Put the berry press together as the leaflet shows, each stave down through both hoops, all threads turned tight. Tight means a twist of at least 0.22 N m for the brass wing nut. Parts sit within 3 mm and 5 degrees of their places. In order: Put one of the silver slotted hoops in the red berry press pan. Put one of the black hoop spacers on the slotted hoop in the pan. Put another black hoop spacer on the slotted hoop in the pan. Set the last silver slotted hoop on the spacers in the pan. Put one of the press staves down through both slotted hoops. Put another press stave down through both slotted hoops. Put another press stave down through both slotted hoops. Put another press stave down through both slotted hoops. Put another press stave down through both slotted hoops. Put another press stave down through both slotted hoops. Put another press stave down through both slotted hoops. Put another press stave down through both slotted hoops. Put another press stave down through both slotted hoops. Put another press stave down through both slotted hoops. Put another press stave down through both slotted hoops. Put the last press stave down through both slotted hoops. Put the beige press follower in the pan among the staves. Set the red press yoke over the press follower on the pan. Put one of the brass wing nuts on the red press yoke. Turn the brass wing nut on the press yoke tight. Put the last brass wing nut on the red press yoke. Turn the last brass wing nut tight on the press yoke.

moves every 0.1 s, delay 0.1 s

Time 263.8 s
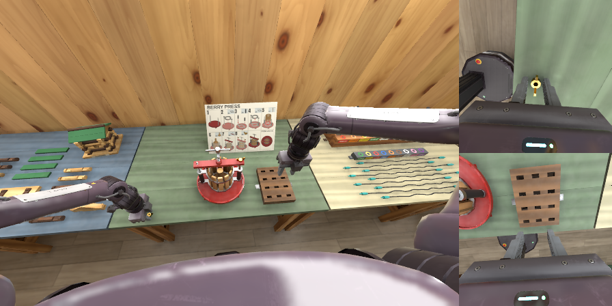C552 R555645331500600500600500507044e605544287 L397698305501600500487500599017e373571262

hold
L500497499
L502488500
L505477503
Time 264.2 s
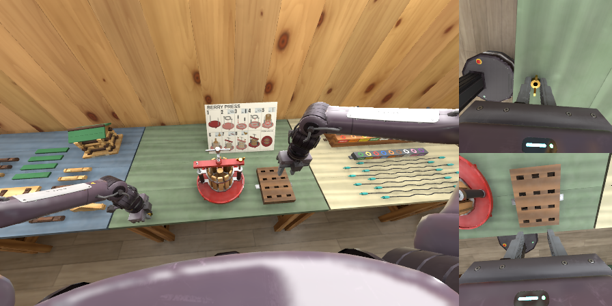C552 R555645331500600500600500507044e605544287 L397697305501600500487501599016e373571262

L514469509500498501500
L525465515500496500500
L532464520500495500500e507489517
L534464523500494500500
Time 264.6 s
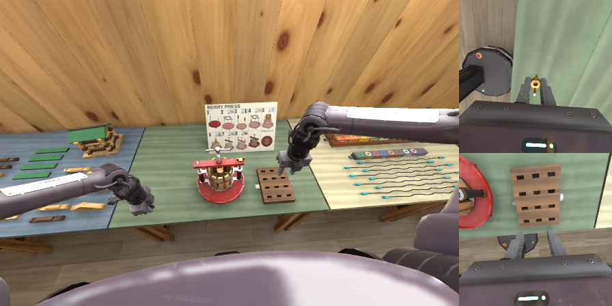C552 R555645331500600500600500507044e605544288 L405683310501600500483500598016e372567262

L535464523500494500500
L535465522500494500500
L534465522499494500500
L534465522499494500500
